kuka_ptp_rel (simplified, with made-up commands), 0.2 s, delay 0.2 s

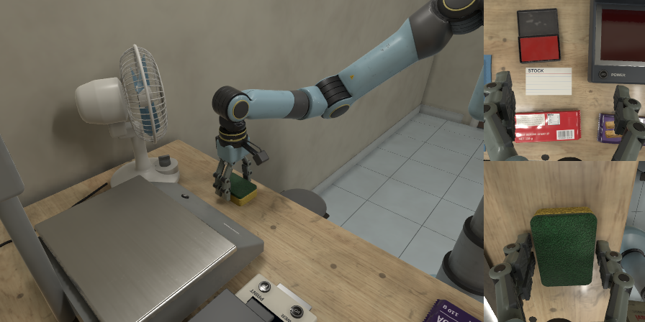R joints 30 37 74 33 -106 80, 486 -521 21, -1 -1 -100, -100 1 1, 72. L joints 43 0 98 1 -109 0, 623 241 198, 50 0 -87, 0 -100 0, 104. Torso joints 476. Camera 952 -29 536, -59 -59 -54, -70 72 -2

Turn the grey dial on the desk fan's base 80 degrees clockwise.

R: PTP_REL {A1 0.47, A2 2.22, A3 1.21, A4 1.19, A5 0.18, A6 -3.30}
